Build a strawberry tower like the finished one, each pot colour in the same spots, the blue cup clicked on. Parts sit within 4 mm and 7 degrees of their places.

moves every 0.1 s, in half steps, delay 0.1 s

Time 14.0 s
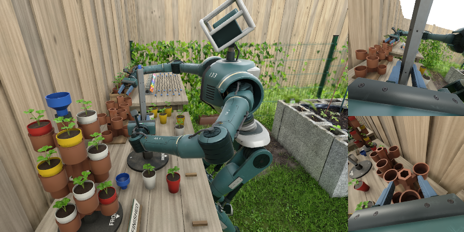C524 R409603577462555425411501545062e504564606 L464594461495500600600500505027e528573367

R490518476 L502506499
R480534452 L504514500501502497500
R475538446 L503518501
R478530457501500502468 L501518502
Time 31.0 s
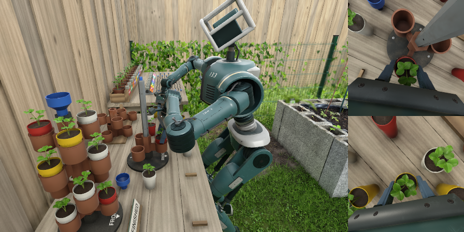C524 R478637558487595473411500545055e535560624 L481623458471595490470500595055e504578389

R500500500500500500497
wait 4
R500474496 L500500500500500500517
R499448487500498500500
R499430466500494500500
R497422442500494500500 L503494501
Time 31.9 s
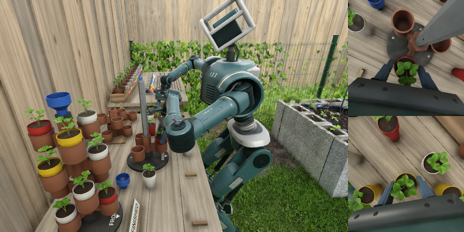C524 R478627554487595472410500543055e534559624 L481623458471595490470500595072e504578389

R496422428500494500500 L510470502e493478499
R494428420500494500500 L517444504502500499500e488446503
R495432415500492500500 L522422500503500492500e492416492
R493438412500490500500e425452451 L523414488505500485500e507408480
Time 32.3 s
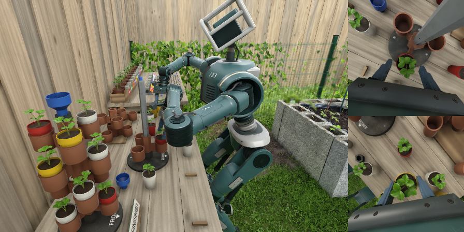C524 R477611538488595472408500539055e521551617 L484612458473596491470500595072e502568388

R487452408498490501500e423452441 L511428460506496478503e537430458
R480464400498490501500e421456431 L494448433509494475500e555466440
R472480399499490498500e421466421 L480480417510494472500e562498435
R467490397500492500500 L475506411510496472500
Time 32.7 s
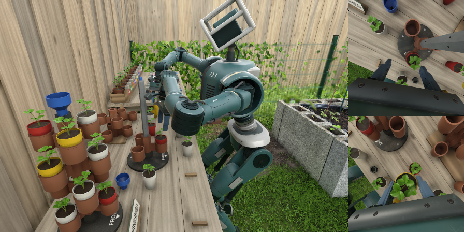C524 R472603514491596472405500531055e504541602 L483601443493600498466500594075e513559377

R462500401498494501500 L474526413508498477500
R460504400498496501500 L472538414505498481500
R459508402498496501500 L472546418506500482500
R459510402498496501500 L473550420506502482500
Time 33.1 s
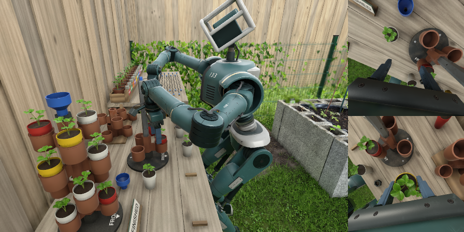C524 R465604495492595471404500528055e490540582 L478608427507600503466500594075e523563369

R457514403500494500500 L474552422504502483500
R458518405500494500500e465514402 L475554426506502482500
R464520424499492503500e477512421 L483544444506504482500
R473518446499492503500 L492532466505504485500
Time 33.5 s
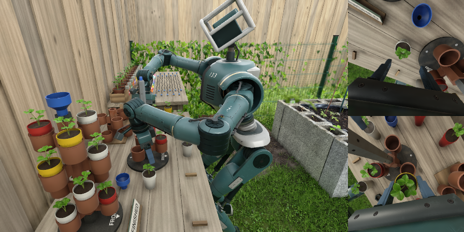C524 R457608475493595471403501523055e483543562 L474619412521597507468500595075e526567368

R485510474 L497516488502502490500
R494504492500498500500
hold
hold
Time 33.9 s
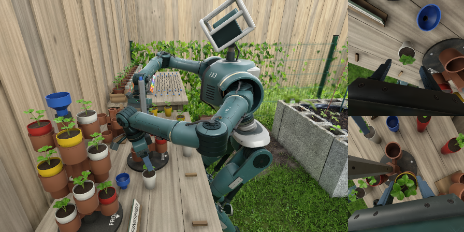C524 R455609471494595471402500521055e482544558 L473621410526596508468500595075e525568368

hold
hold
R499518503 L499522498498502501500
R497536503499500503500 L499544498
R498548501 L500556500
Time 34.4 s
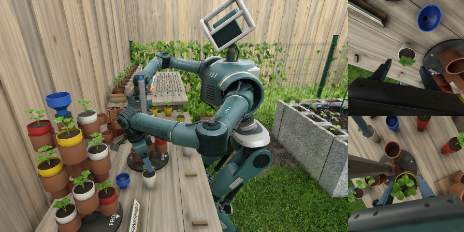C524 R455613472493595470402500521055e482546558 L473626410525596507469501595075e525569369

R500550500 L500556500
R500544500 L500548500
R500536500 L500534500
R500520500 L500518500
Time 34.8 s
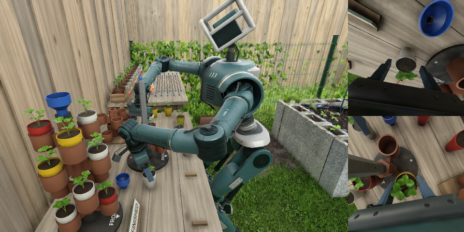C524 R454622472493595470402499521055e481551557 L473636410526596507469501595075e524573369

R500506500
hold
L500500500500500500478
hold
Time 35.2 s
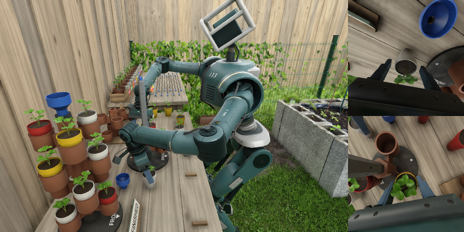C524 R454623472493595470402499521055e481552557 L473637410525596507469501595070e524573369

hold
hold
hold
hold
R500500500500500500517 L499478503500500500497
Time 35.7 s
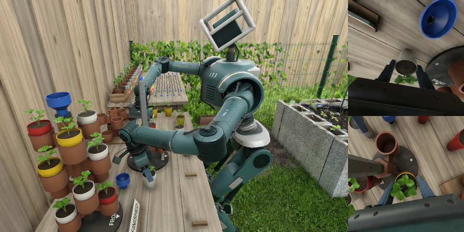C524 R454623472493595470402499521055e481552557 L473637410526596507469501595055e524573369

L497454508
L488432523e483474507
R501494502 L481420538
R502468510 L474416546
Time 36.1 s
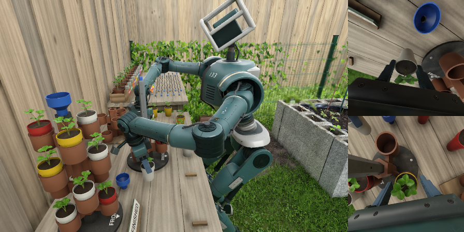C524 R455623472493595470402499521072e481551558 L471624415525596507469501595055e521569371

R505440522498502501490 L469418550
R505426543490514502500 L462426555
R503430564484524503500 L457438562
R499448585481530506500e522484558 L460462575e445466554
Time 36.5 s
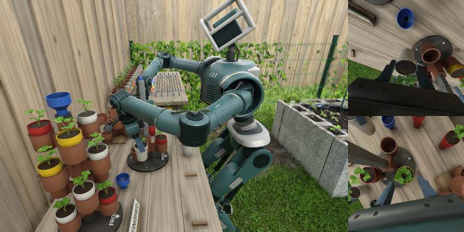C524 R455609480488593465405499530062e484544570 L463608426525596507469501595055e510564379

R496470597482532508500e550486613 L468488583e450472556
R492488603482530508500e559498614 L479510569e463492542
R489498607483530507500 L489522552
R484506600484532509500 L496518526
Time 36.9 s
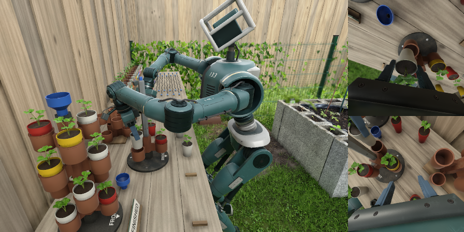C524 R453605505472586457416500554062e496544594 L458609442526596507469502595055e501561389

R481508593487534510500
R475510589487534510500
R470514584488532512500
R465518582490532513500
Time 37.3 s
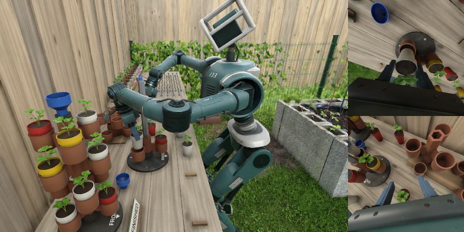C524 R448607522456579457430500571062e509550609 L458609442525597507469501595055e501561390

R461518582490532513500e546522537
R454524587490534513500e541522530
R448526587491534515500e534526525 L500500500
R444530589493534514500e525528518
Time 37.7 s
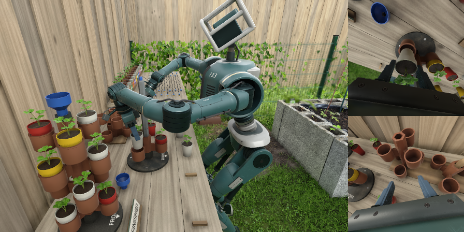C524 R438612540439571464450500586062e518555616 L458609442525597507469501595055e501561390

R440532588495532513500e515526511
R437534587495532513500e507526506
R437536587495532515500e501528502
R439534582495534515500
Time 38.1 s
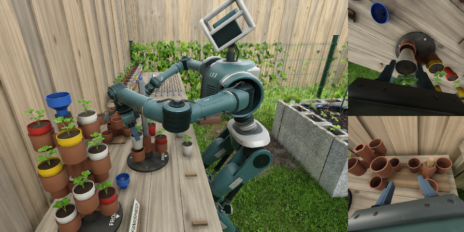C524 R424619559425562478472500596062e520561618 L458609442525597507469501595055e501561390

R443530572497534514500
R457522548498530512500
R474514526499522509500
R489504509500512504500
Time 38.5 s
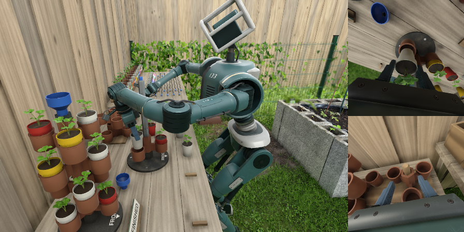C524 R415624570417555494493500600062e517567616 L457609442525597507469501595055e501561390

hold
hold
hold
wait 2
R471518499503500501500 L499518498
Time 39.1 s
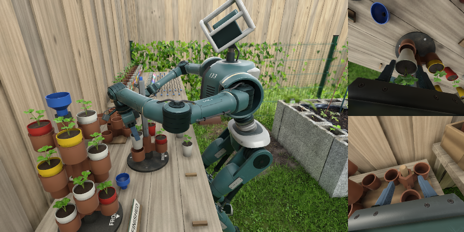C524 R415624570417555495495500600062e516568616 L458609442525597507469501595055e501562390

R445536497 L497538499
R440540497 L497550497
R454530498500500500468e460510467 L499548498
R476518499e479504481 L502542499
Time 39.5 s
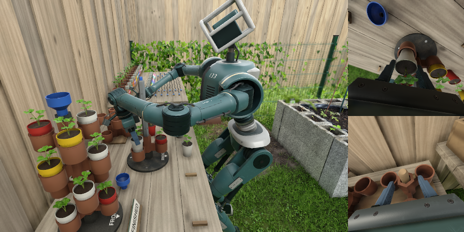C524 R404631570416555496495499600062e507571609 L457617442525596507469501595055e501565390

L500536500
L500520500
hold
L500500500
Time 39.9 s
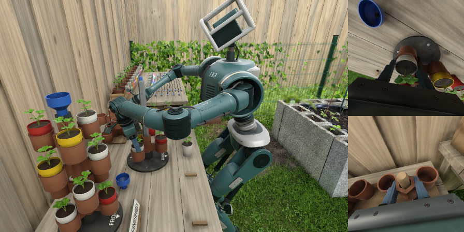C524 R402633569416555496495499600040e507571608 L457623442525596507469501595055e501567390

hold
hold
R498472501 L500500500500500500517
R498444501
R500426500
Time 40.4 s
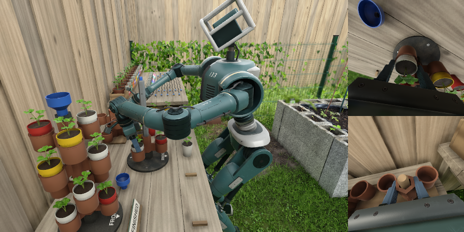C524 R402627570416555496495499600040e507569609 L457623442525596507469501595067e501567390

R500422500 L500496500
R500420500e508458508 L493472499e502498499
R501422497e507458506 L487444495499502503500e493472505
R504422494500498500500 L484422487497510508500e497458499
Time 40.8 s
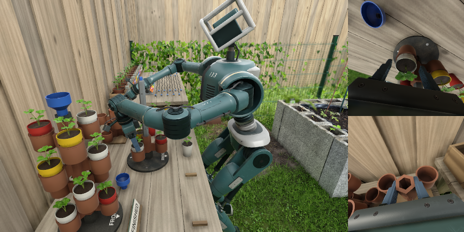C524 R402608569417555496495499600040e509560611 L455615441524597506471501596072e501565390

R508422483500492500500e506478504 L489410479497520514500e507454491
R521424458500486500500e511472506 L506418463496526517503
R535426433500484500500e507464501 L526432448495528519500
R541428422500484500500 L542450441498528520500
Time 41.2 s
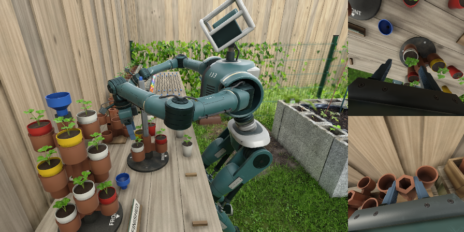C524 R407594561417555489486499599040e512553612 L457600434513599500487501599075e506556384

R540434420500486500500 L553468441499528518500
R539432418500486500500 L556480444500528515500
R541432417500486500500 L560490446500530515500
R542434419500486500500 L561498450503530516500
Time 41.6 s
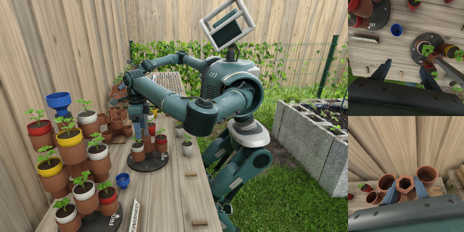C524 R417578542419555479475499597040e511548610 L470595420498600499511501599075e522556370

R540434420500486500500e488464481 L565504453503530516500
R539434418498486501500e485458476 L569510452503528518500
R539434418498486501500 L571514453505528517500
R540432420500486500500 L576518453507528517500
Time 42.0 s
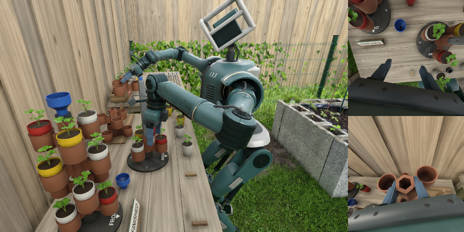C524 R425565527421555472466499594040e508540606 L484597411487599503530501595075e545559360

R537430419500484500500 L574518454507526517500
R536428420500484500500 L562516461505520513500
R534428421500482500500e485456461 L546512470504514509500
R532428421500480500500e489456459 L525508483502508506500
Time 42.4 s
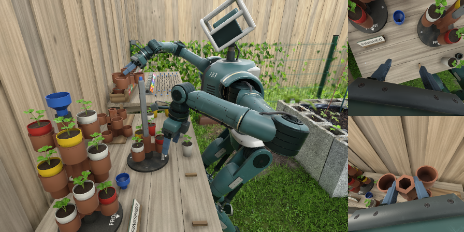C524 R434548507426556461453499588040e504531598 L498600403477597510545501589075e572561358

R531424420498478501500e488460457
R529426420498476501500
R529426418501472502500
R531432415501468502500
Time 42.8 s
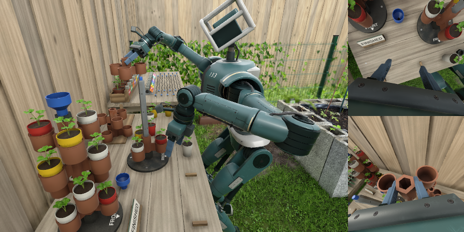C524 R440534492434555450439499579040e501524587 L498601403477597511546501589075e575561358

R538440410498466501500
R547460406498466501500
R555478403500466500500
R560494405500470500500e485490448
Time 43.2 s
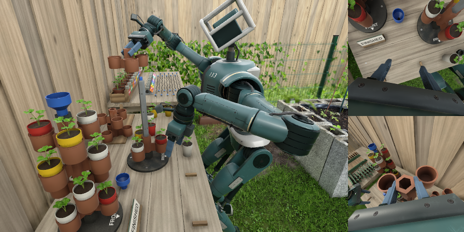C524 R450525471448555435421499561040e496521575 L498601403477597511546501589075e575561358

R562506411500472500500e486492452
R554514427498478501500e488498462
R539520449500484500500
R521514474500490500500
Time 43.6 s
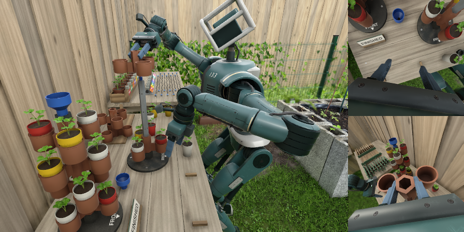C524 R461528455460555427412499547040e494520567 L498601403477597511546501589075e574561358

R508504492
hold
hold
R500514500
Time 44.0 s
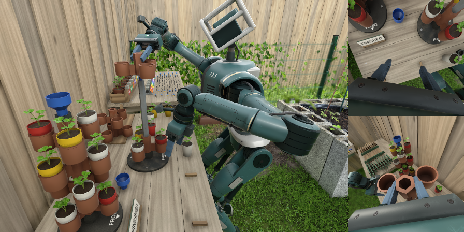C524 R462528454461555426411499546040e494520566 L498601403477597511546501589075e574561358

R500528500
R500534500499500498500
R500534500
R502540499
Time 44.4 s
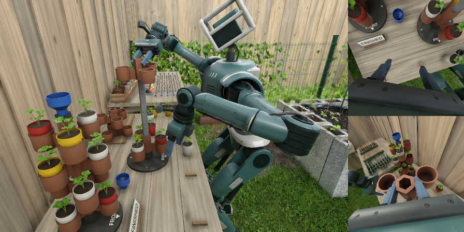C524 R462535454462555426411500546040e492523568 L498601403477597511546501589075e575561358

R500550500
R500572500
R500594500
R500604500e486532508
